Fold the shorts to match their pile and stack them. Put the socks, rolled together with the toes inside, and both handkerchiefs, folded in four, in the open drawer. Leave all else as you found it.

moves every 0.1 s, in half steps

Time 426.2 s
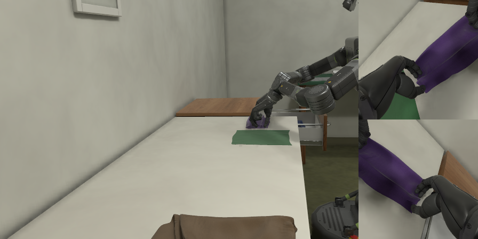C512 R611608733500600500402500520028t515526625i524571625m506568625r490541564l478539558e687561790 L595608682500600500592500461027t515474624i523431625m506433625r490459564l478461558e636565595

R508500499t501508498i500502500m500497499r500499501l501500501 L508498499
Rt501513497i500500499m500495498r500500498l501500498 Lr500501501l501500501
Rt501511498m500494499r500500497 Lr500501501
Rt500508498i500497500m500496499r500500497
Rt499489502i500496501m500504501r500500502l500500502
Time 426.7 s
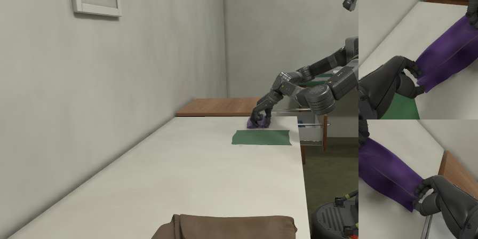C512 R612609733500600500402500520012t516539622i524571624m506562624r490541563l479540557e688561790 L596608682500600500592500461026t515474624i524432626m506433625r490460566l479461560e636565595

Ri500496501r500500502l500500502
R502490500i500496501 L502490500
R502476500r500500502 L502476500
R500462500500496500500 L502464498500504502500
R502458500502492500500i500501500 L502460498500508502500
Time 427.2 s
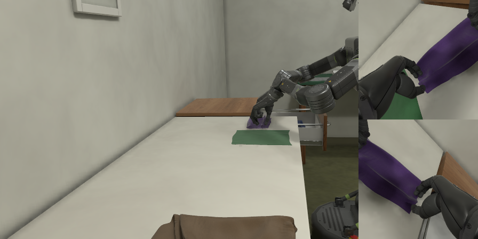C512 R612606733500600499402500520025t515526624i524566626m506567625r490540565l479540559e687559791 L596605682500600500592500461026t515474624i524432626m506433625r490460566l479461560e635563595

R500458500502484500500 L502460498500516500500
R496458502500474500500 L504460498500528500500
R489460507500466500500 L505462495500536500500
R485466512500464500500 L507464493500538500500
R482470514498464500500 L509470491502536500500
